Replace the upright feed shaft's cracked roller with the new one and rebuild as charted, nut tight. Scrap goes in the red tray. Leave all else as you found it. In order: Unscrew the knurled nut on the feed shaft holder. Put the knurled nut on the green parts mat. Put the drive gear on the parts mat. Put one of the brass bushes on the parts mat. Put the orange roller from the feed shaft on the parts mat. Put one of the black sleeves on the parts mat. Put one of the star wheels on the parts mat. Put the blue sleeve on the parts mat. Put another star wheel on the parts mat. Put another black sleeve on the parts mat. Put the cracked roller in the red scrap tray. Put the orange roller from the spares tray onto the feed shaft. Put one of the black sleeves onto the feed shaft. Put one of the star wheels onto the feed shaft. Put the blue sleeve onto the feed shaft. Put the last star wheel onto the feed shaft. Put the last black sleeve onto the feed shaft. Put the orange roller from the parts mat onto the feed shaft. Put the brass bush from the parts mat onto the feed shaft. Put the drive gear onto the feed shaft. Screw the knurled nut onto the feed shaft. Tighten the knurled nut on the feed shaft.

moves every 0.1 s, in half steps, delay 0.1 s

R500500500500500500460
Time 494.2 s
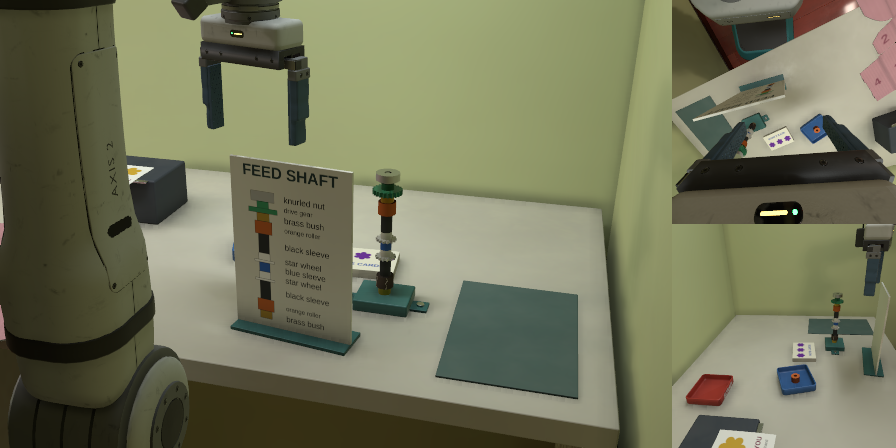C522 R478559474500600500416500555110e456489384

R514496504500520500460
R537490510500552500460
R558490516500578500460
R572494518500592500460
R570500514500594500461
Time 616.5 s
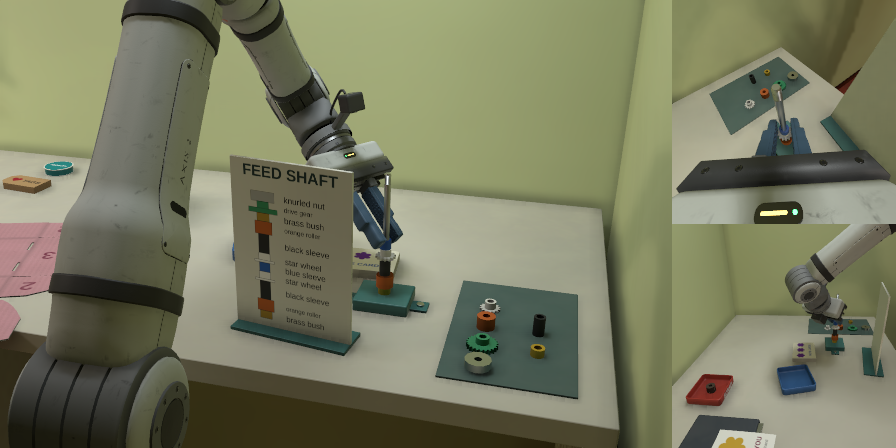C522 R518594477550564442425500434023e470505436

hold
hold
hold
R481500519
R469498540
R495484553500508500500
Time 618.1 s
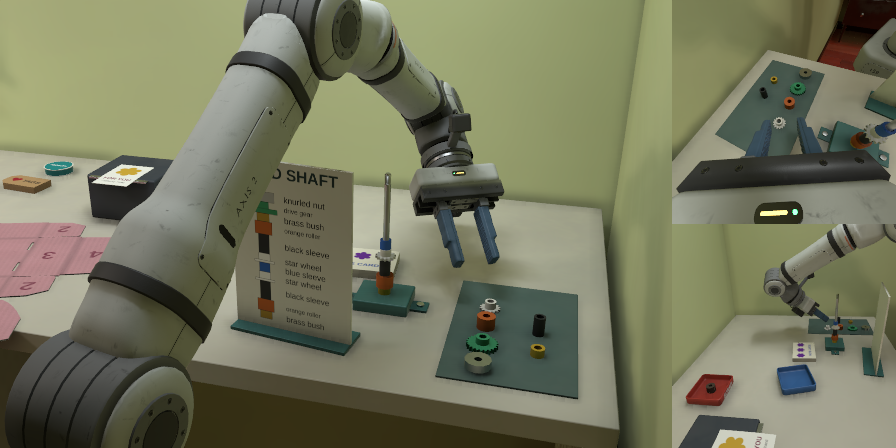C522 R547603478517564425403499477037e495525449

R507506496
hold
R500500500
hold
hold
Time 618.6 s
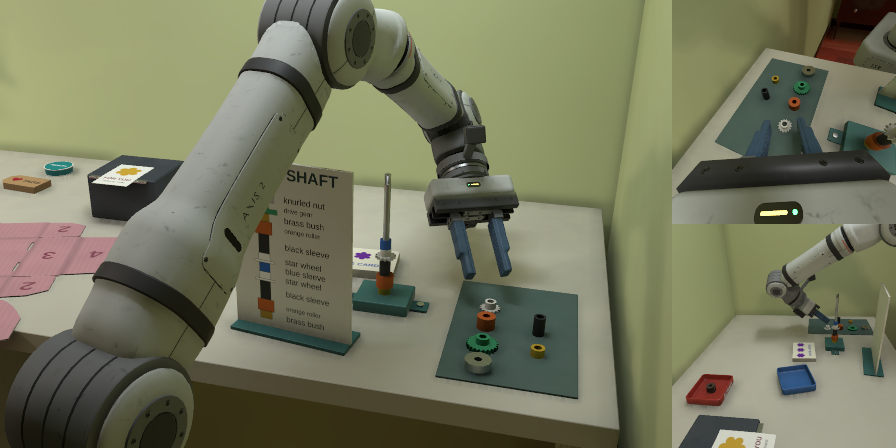C522 R550605477515565425402500481037e498526449

hold
R501514489
R504528480
R506532479
R503526484500500500472
R501514489
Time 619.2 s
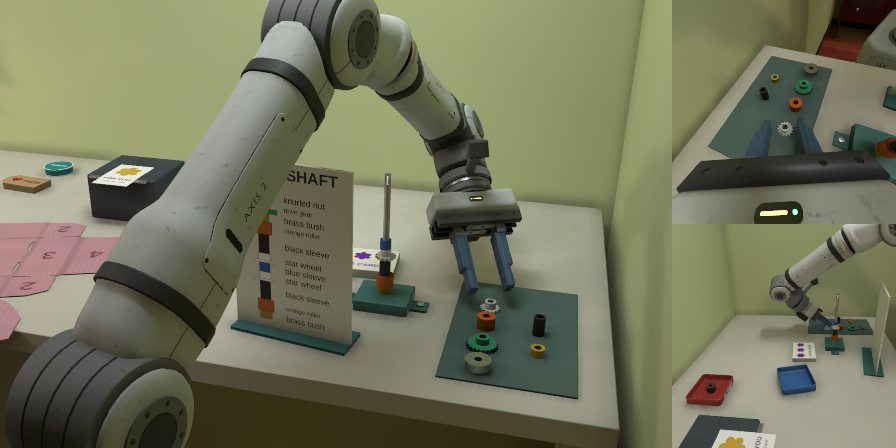C522 R550610474515565425402500481037e499527449

R500506494
hold
hold
hold
hold
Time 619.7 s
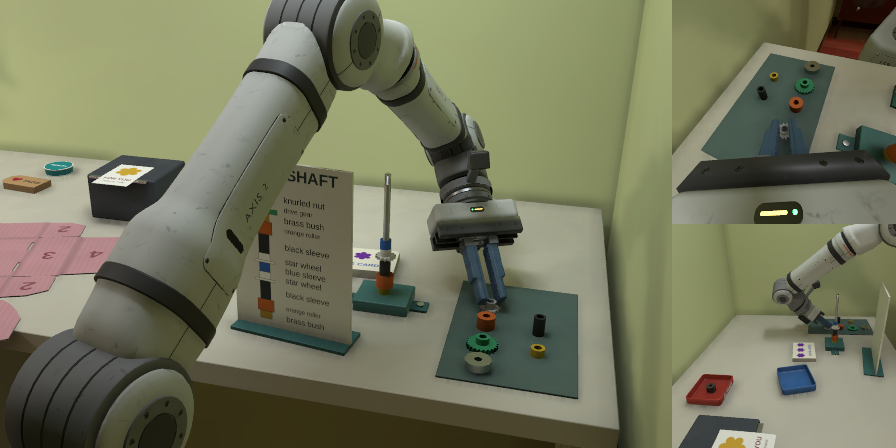C522 R551612472515565425402500481013e499527449

hold
R498474501
R496448501
R484426501500492500500
R470416504499484498500
R458412506499480498500
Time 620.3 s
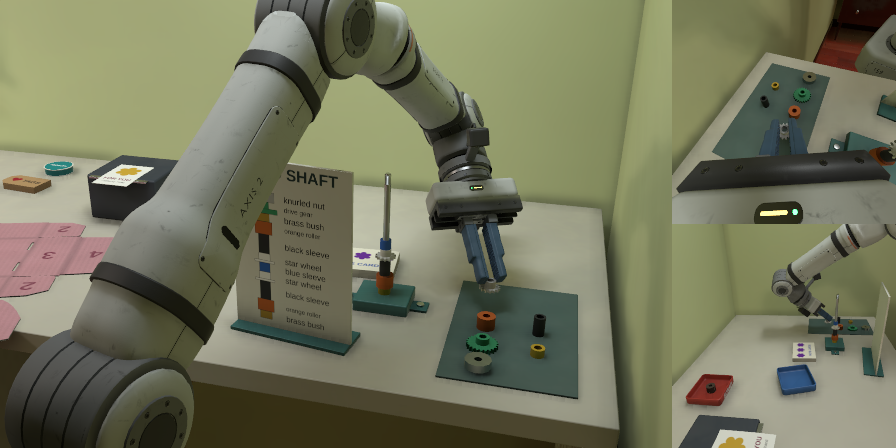C522 R549602472516565425402500478012e496522446

R451414506498478501500
R448418507498476501500
R446418510500474500500
R442422509500474500500
R438428511500474500500
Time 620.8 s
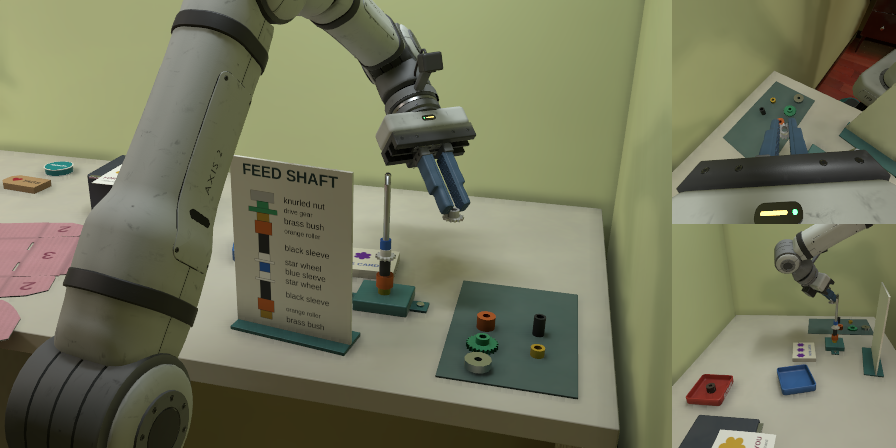C522 R536579474533564431409500458012e481508436

R434436512500472500500
R434450512500470500500
R450478509498476501500
R468502505498486501500
R486510503
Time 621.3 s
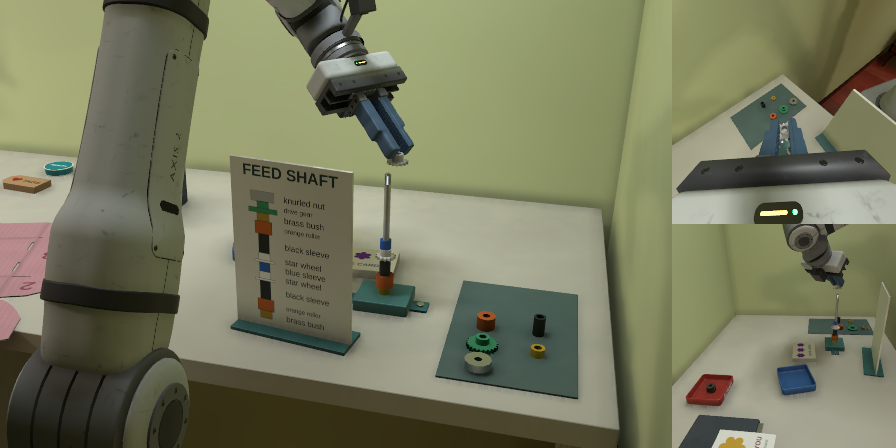C522 R520565477549564441423501436012e468500426

hold
hold
hold
R500504500
R498508501
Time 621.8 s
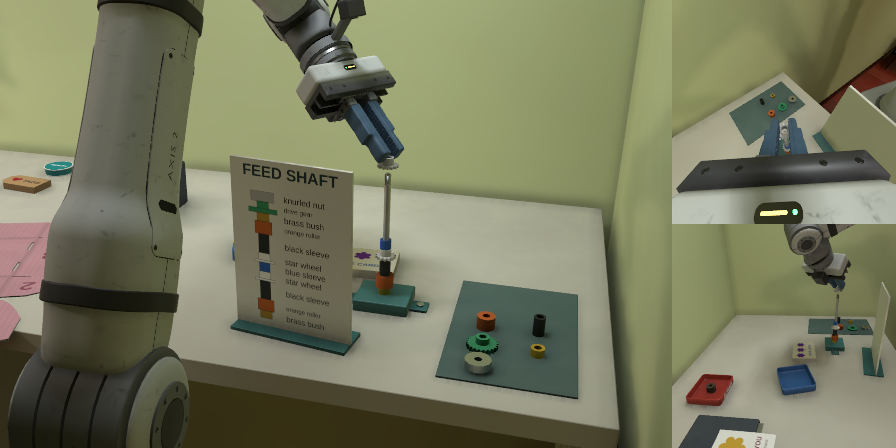C522 R518566477550564442424500435012e467499426

R500510500
R502510499
R502510499
R500510500
hold
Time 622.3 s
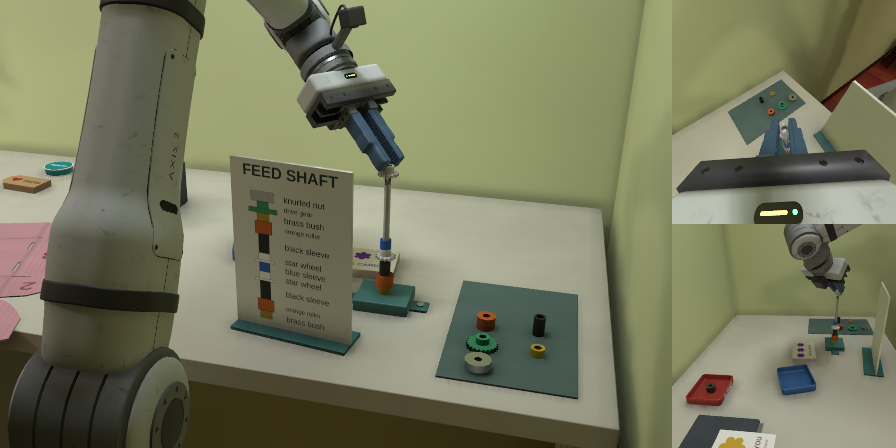C522 R518569477550564442424500435012e467500427

R500502500
hold
hold
R500534500
R500568500
R500584500500498500500
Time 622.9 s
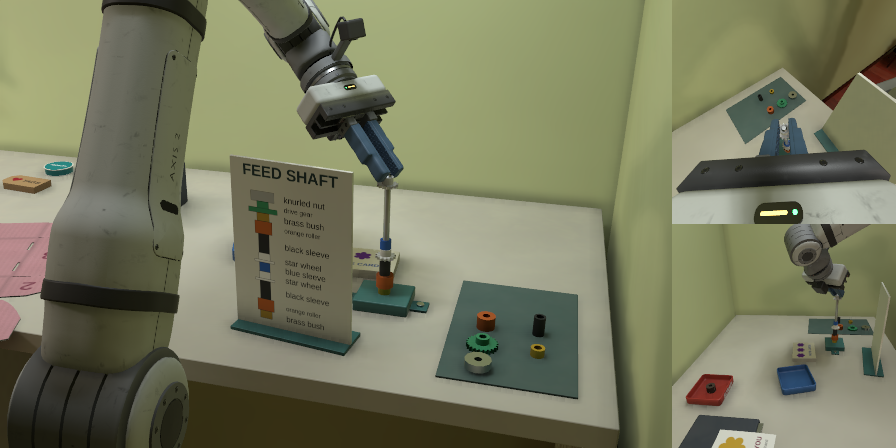C522 R518575477550564442424500435012e468500428

R498578501
R497558499
R500536500
R500514500
hold
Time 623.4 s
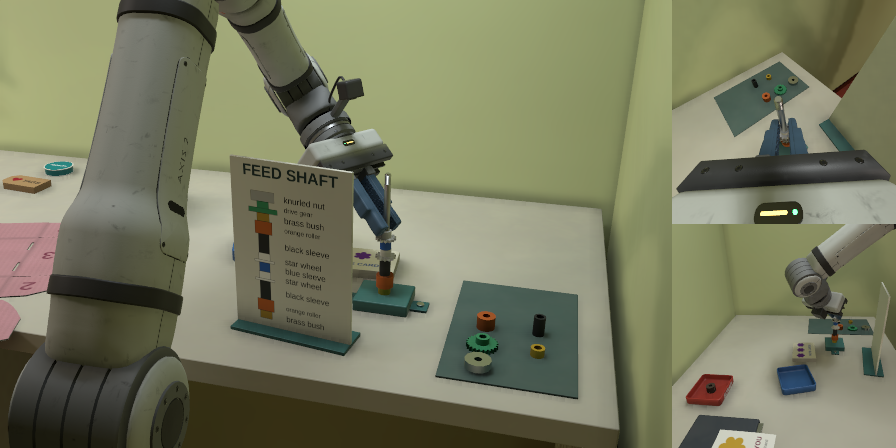C522 R518590478551564442425500434012e469504434

hold
R500502500501500502524
hold
hold
hold
hold
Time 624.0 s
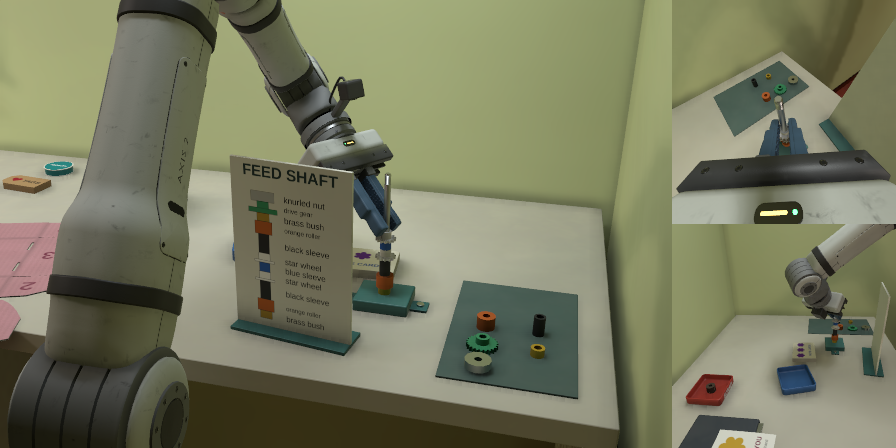C522 R518590478551564443425500434013e469504434

hold
hold
hold
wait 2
R481498519
R471500539500502500500
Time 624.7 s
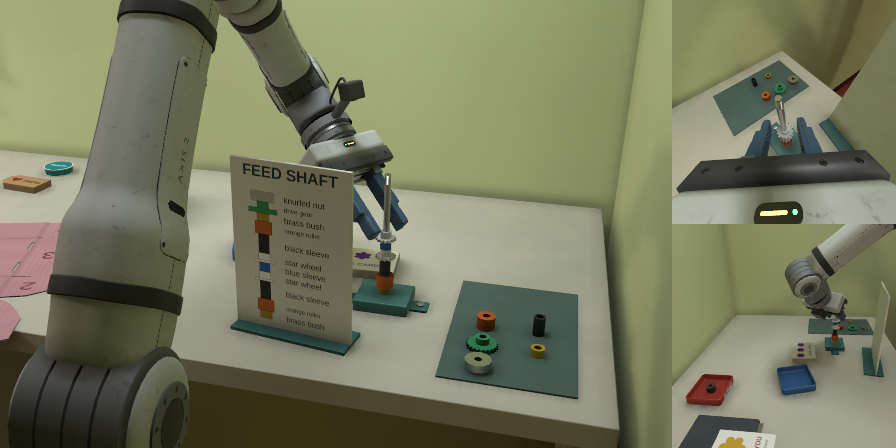C522 R518590478550565443425500434036e469504434

R498508549499508498500
R541514545500516500500
R573518534500522500500
R587520521500524500500
R592522504500526500500
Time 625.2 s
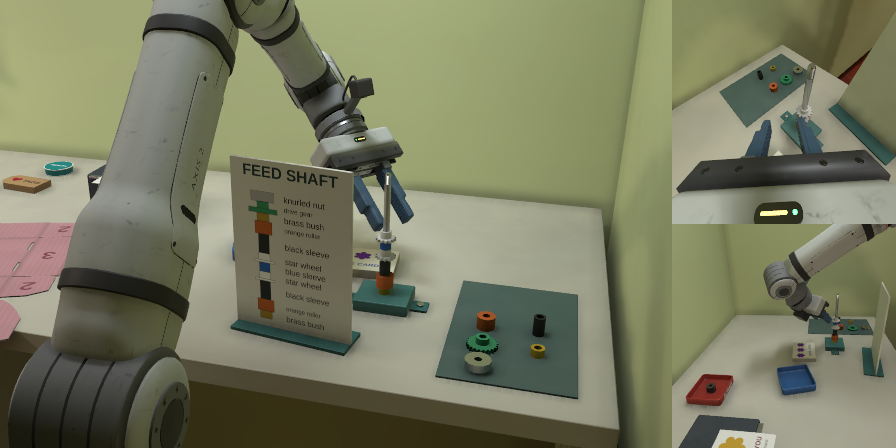C522 R523593489544564437418500442036e474513445

R594522489500526500500
R588522472500528500500
R582524455500528500500
R572524439501528497500
R563522430501526497500
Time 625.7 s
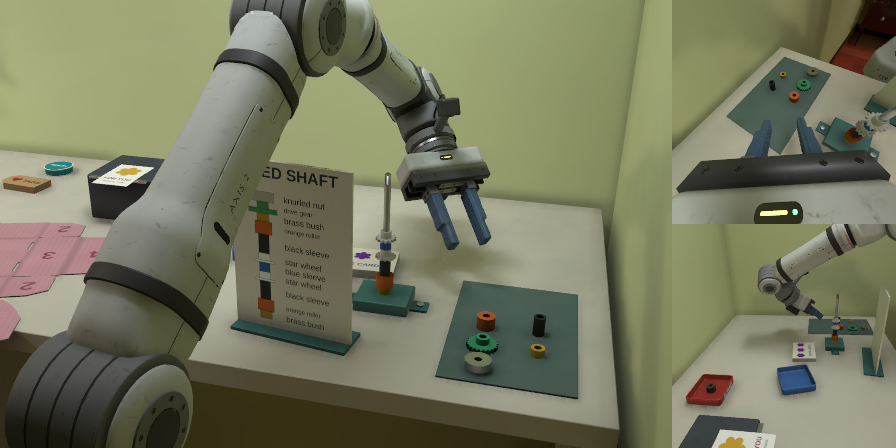C522 R547599484526564428406499465036e492525451

R551518421500524500500
R542516420500522500500
R530512435500516500500
R519508456500512500500
R509506476
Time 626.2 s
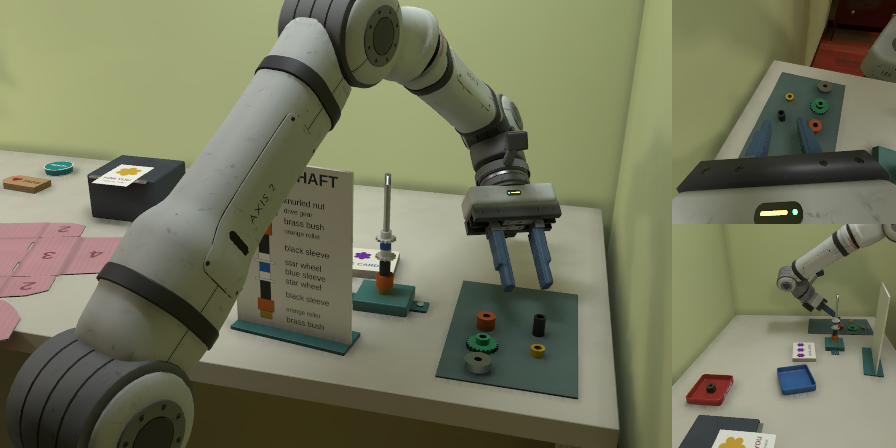C522 R560604465510565424401500486036e504525443

R505502490
hold
R500500500
hold
hold
R501514489
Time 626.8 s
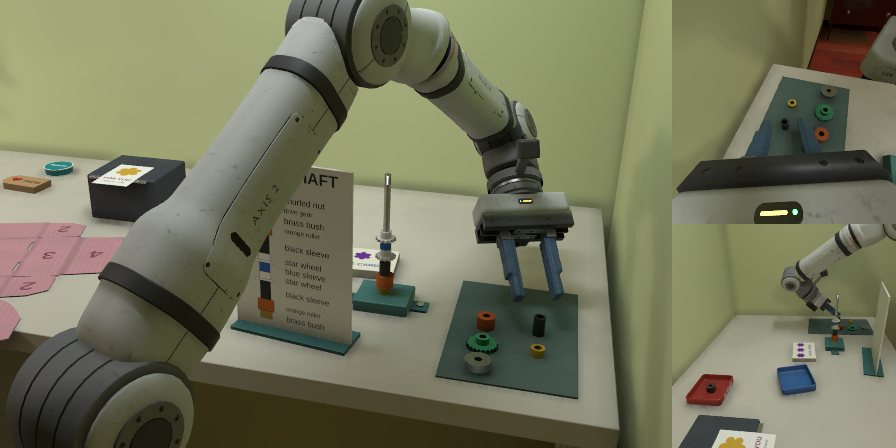C522 R562605462508565424401500489036e505524442

R502530480
R501534478
R500526483500500500473
R501516489
hold
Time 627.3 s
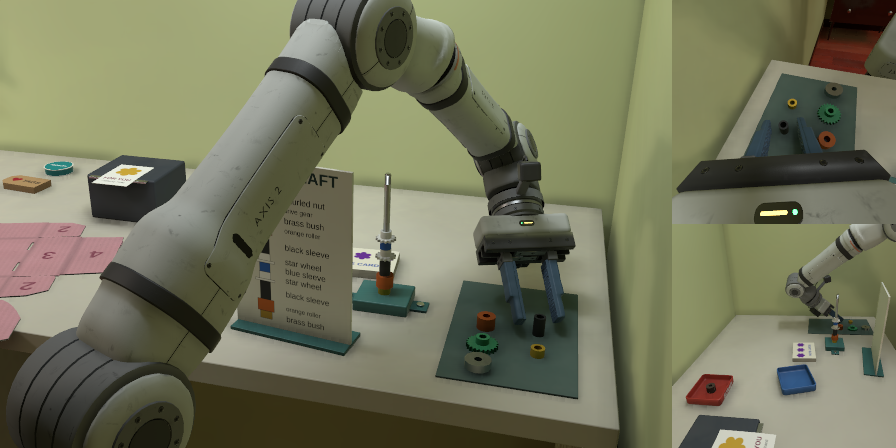C522 R562611458508564424401500489036e506525441

hold
R500500500
hold
hold
R500500500500500500496
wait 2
R498476501
R495450504
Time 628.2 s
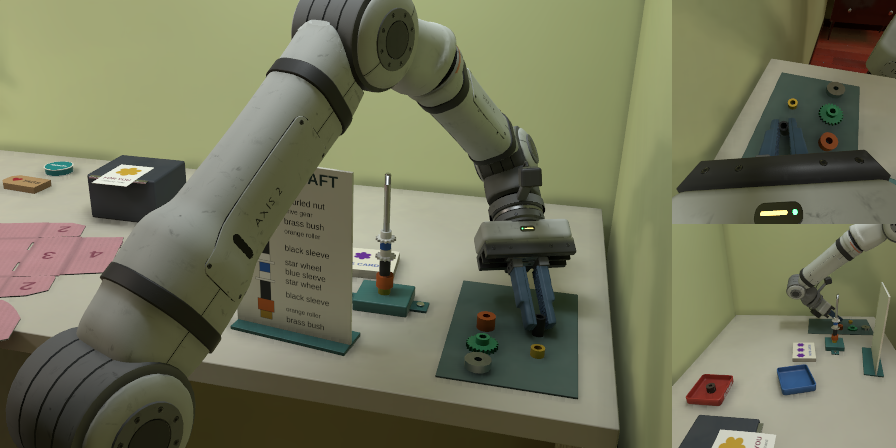C522 R562612457508564424401500489013e506525441

R479432520500492500500
R464430538500482500500
R450432547500476500500
R444436547500474500500
R441438543500474500500
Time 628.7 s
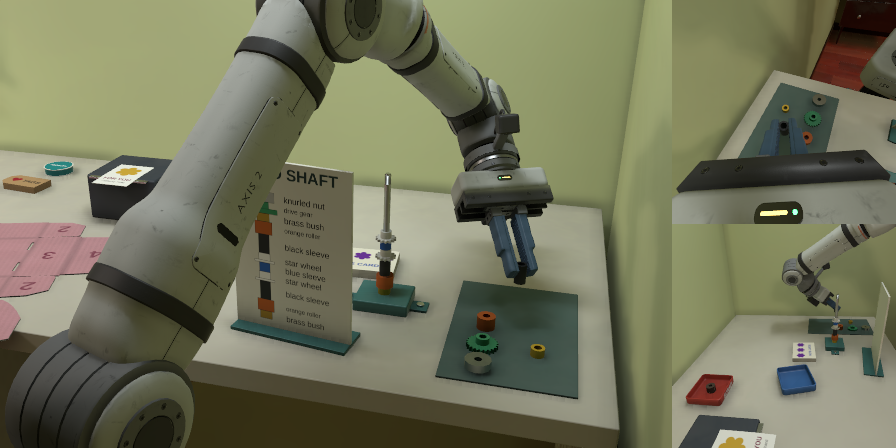C522 R555596464517565426403500478013e497517439

R438438540500474500500
R433438533500474500500
R432438530500474500500
R430438524500474500500
R428440518498474501500
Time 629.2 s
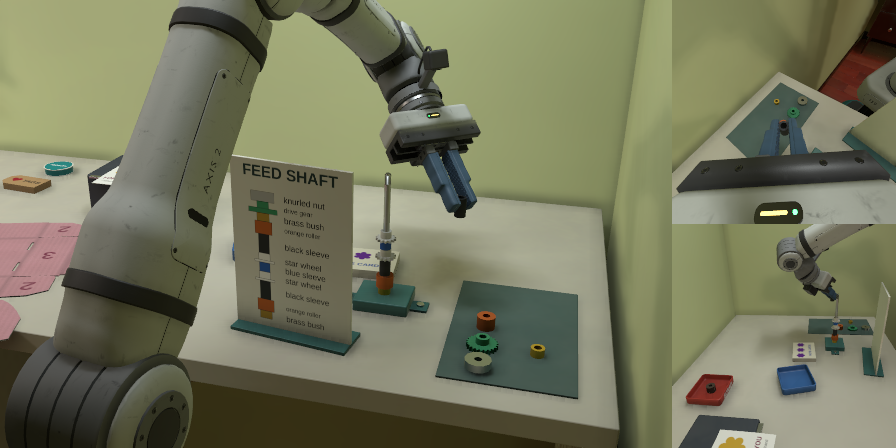C522 R538579474535565432411500454013e481507435

R428442512498474501500
R434448510500476500500
R449472505500484500500
R467498503500490500500
R485506501
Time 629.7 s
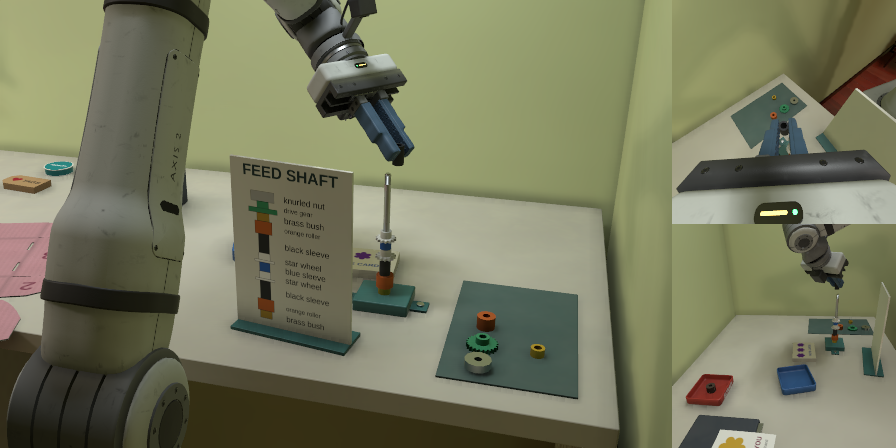C522 R520566477550564441423500436013e468500426

R496502499
hold
hold
R500506500
R500510500
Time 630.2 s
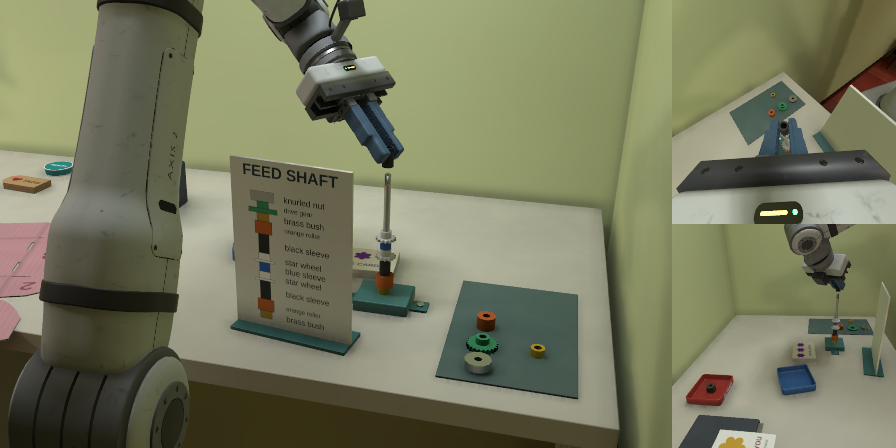C522 R518566477551564442425500434013e467499426

R500510500
R502510499
R502510499
R500510500
hold
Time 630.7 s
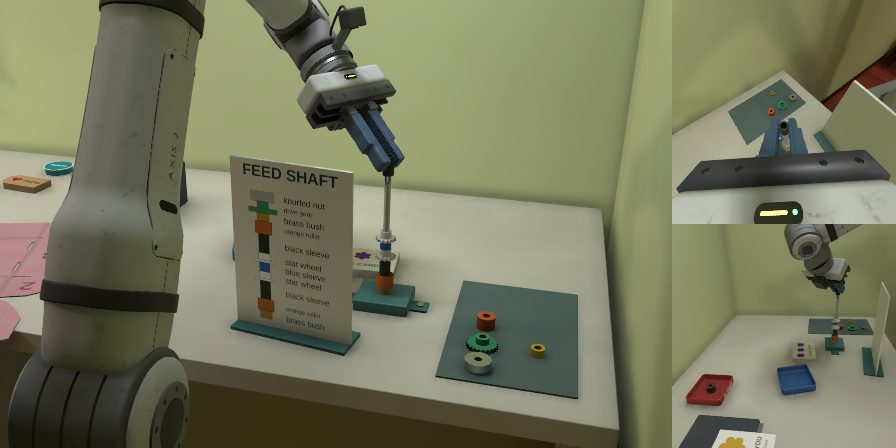C522 R518569477550564442425500434013e467500427

hold
R500500500
hold
R500504500
R500528500
R500554500
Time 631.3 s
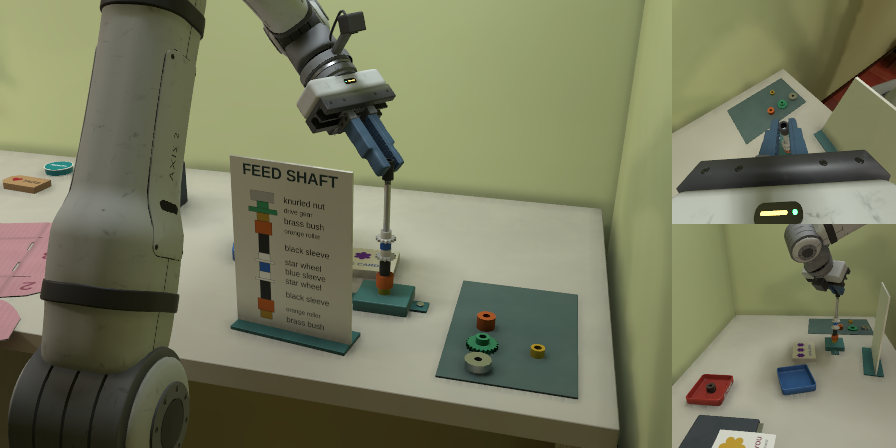C522 R518571477551564442425500434013e468500427

R500568500
R500566500
R500550500
R500532500
R499514498
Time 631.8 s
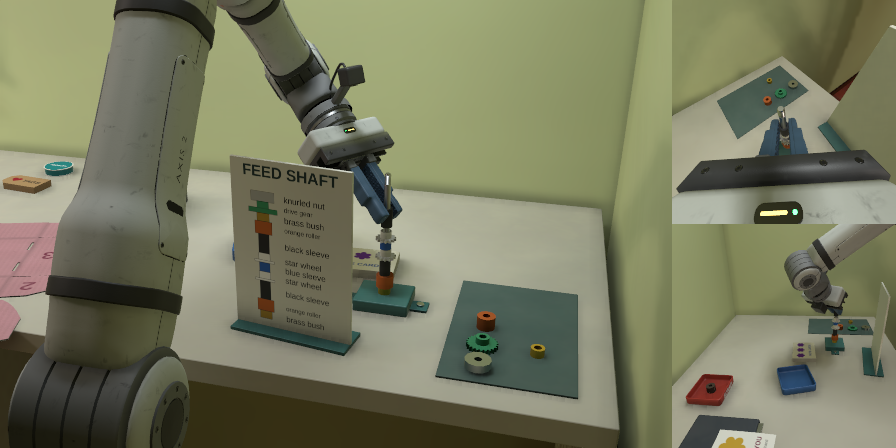C522 R518587478551564442425500434013e469503433

hold
hold
R500502500501500502524
hold
hold
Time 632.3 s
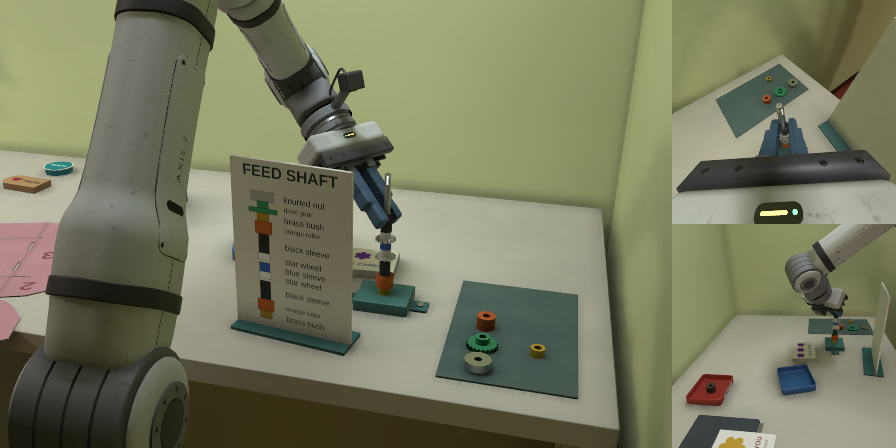C522 R518587477550564442425500434013e469503433

hold
hold
hold
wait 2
R482500521
R470502542
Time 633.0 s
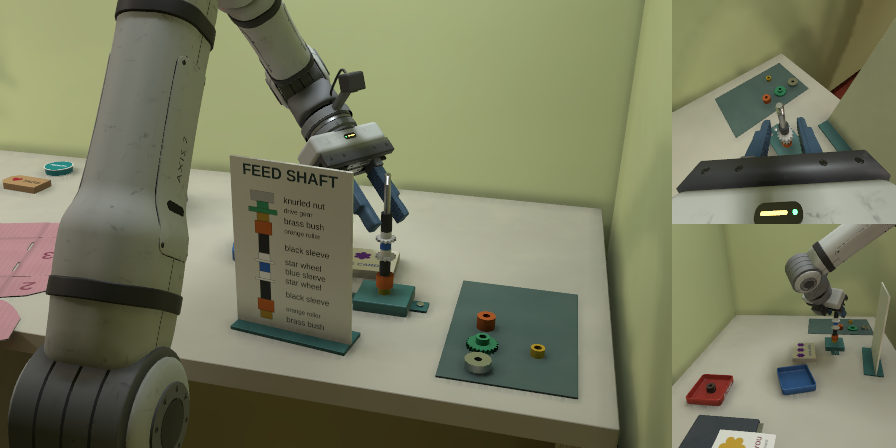C522 R518588477550565442425500434037e469503433

R494510551499508498500
R533516548500518500500
R565526535500526500500
R580530517500530500500
R584532492500532500500
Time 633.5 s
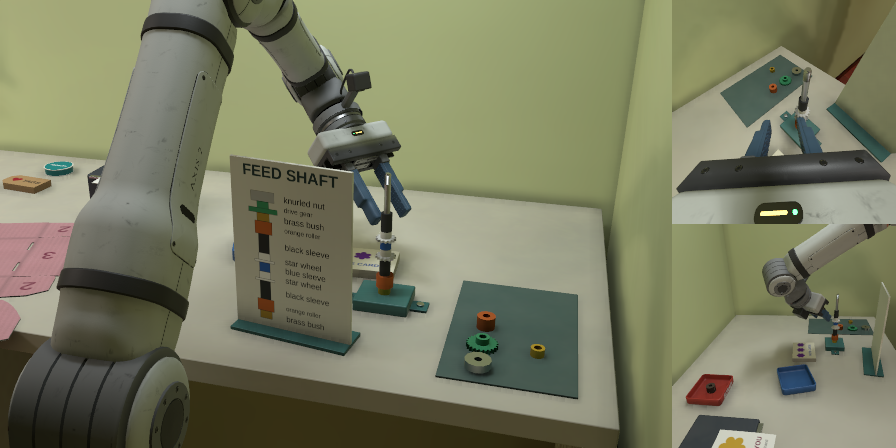C522 R521591489543564437417500444037e474513445

R580534475500534500500
R569534453500536500500
R558532436500534500500
R544528424500530500500
R530526422500526500500
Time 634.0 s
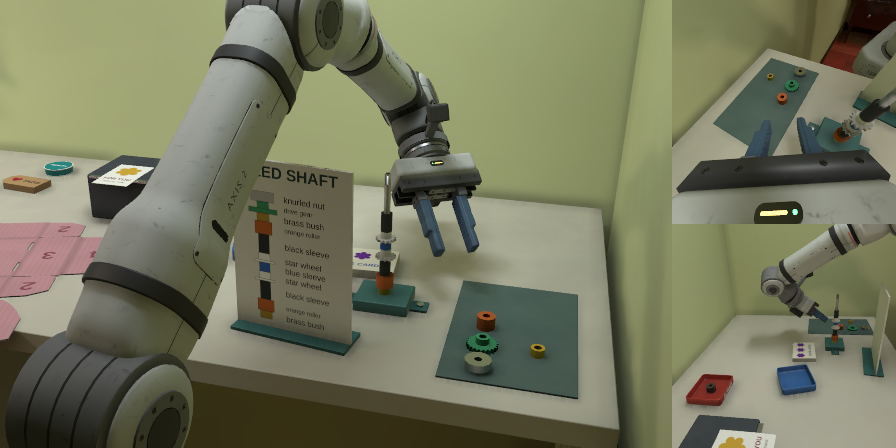C522 R542600480521564426404500473037e491522449

R518518437499520498500
R510510454500514500500
R502506476
R503502490500502500500
R501500497
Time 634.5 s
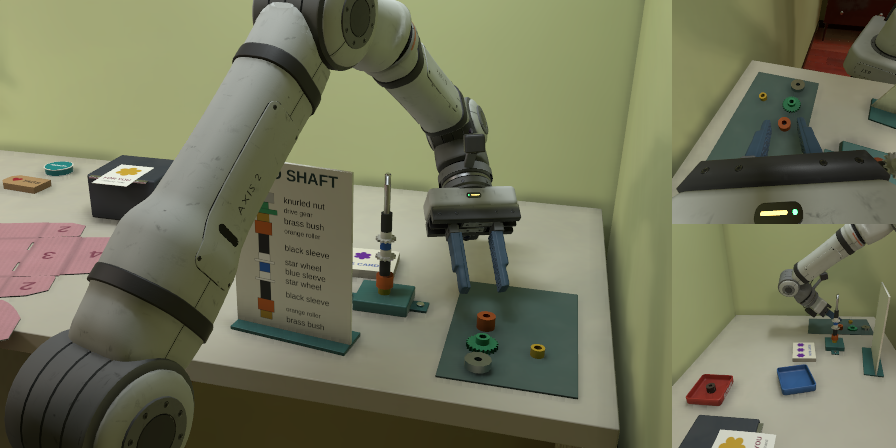C522 R547605466508564424401500489037e497521443

hold
hold
hold
R499516490
R500530481
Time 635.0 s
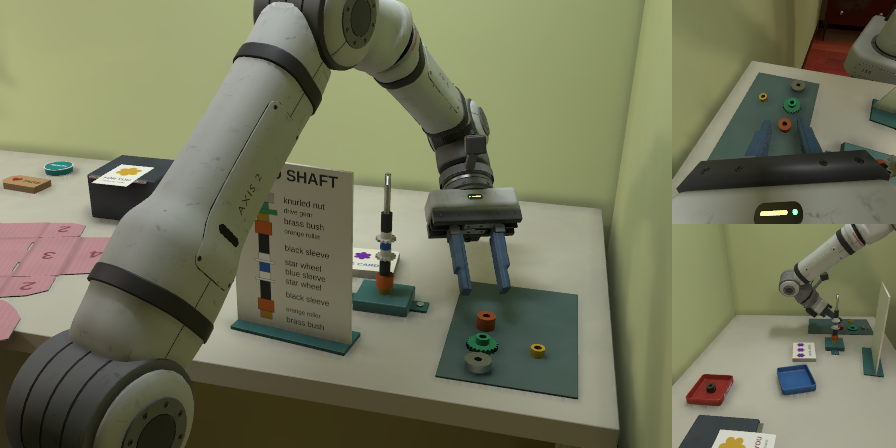C522 R547605465508564424401500489037e497521443

R504534480
R502528482500500500479
R501516489
R501506496
hold
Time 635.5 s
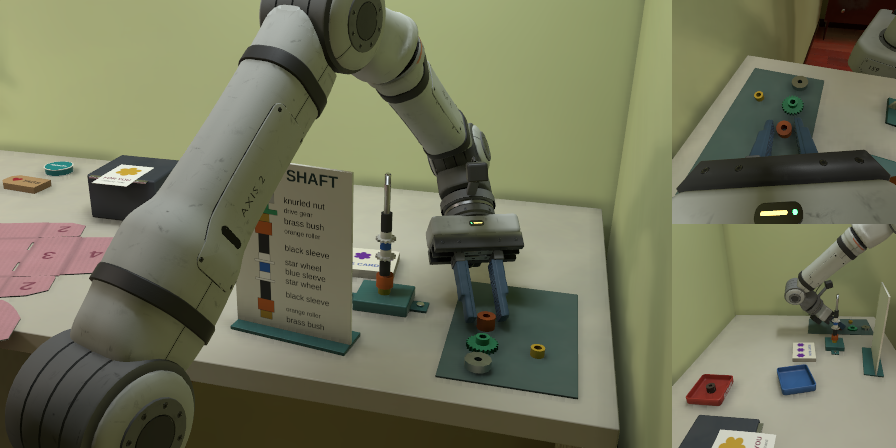C522 R547612461508564424401500489024e499521443

hold
hold
R500502500500500500494
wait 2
R500474500
R499446503
R493420515502494499500
R488410527500488500500
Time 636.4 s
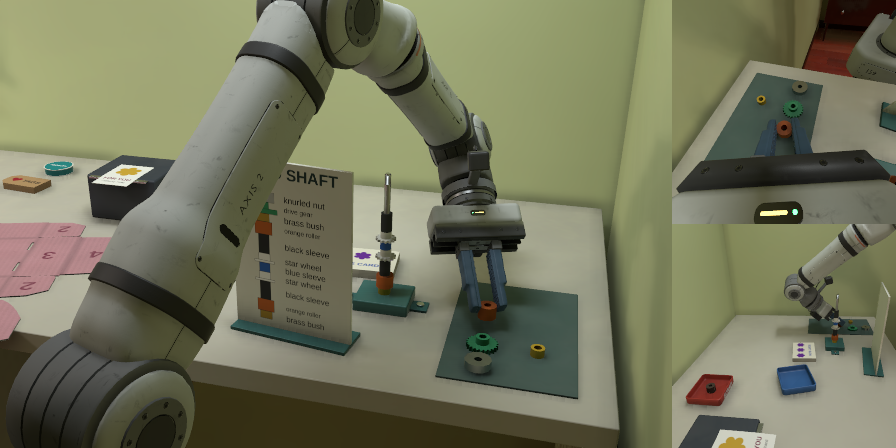C522 R547607461508564424401500489021e498519442

R481404536500484500500
R473408539500482500500
R464412538499480498500
R453416535497476499500
R443424530498466501500
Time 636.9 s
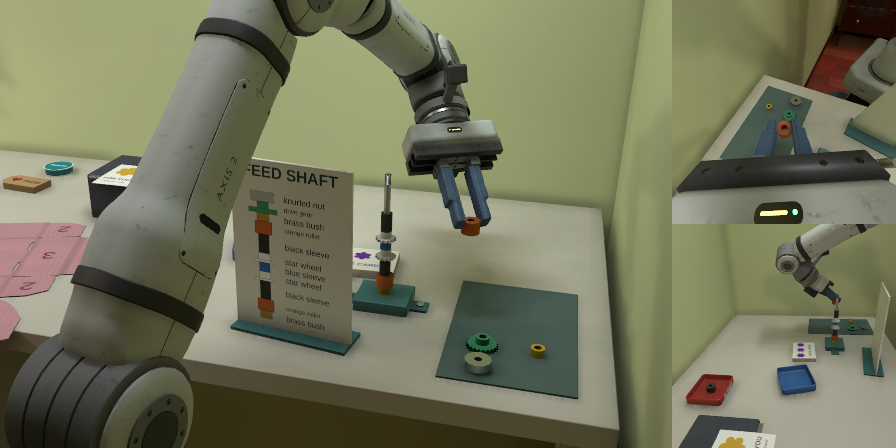C522 R541582470520565426403500474021e487511438

R433432525500456500500
R426444519500454500500
R425458515500458500500
R444486511501470502500
R465508503501482502500
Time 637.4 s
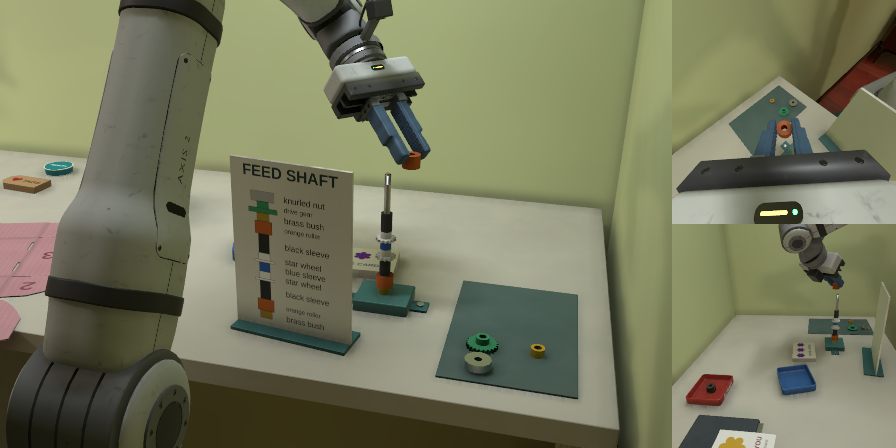C522 R523565477546564438420500441021e470501428

R485512501
R494504502
hold
hold
R500506500
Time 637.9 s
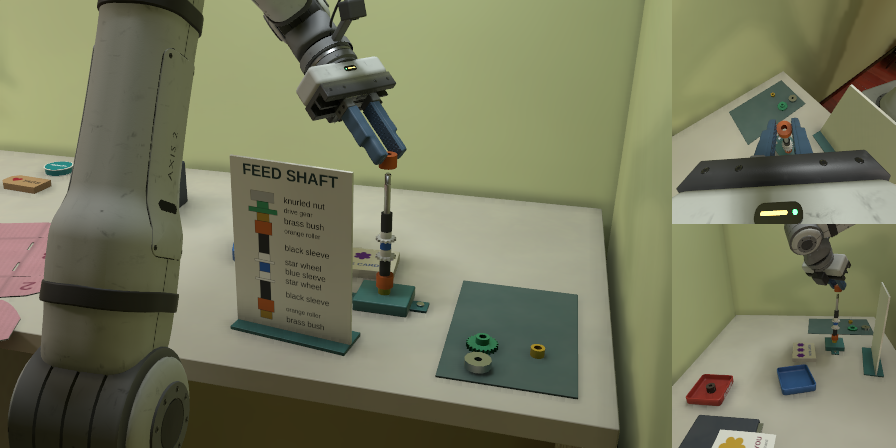C522 R518567478550565442425500434021e467499426

R500510500
R500510500
R501510497
R501510497
R500510500
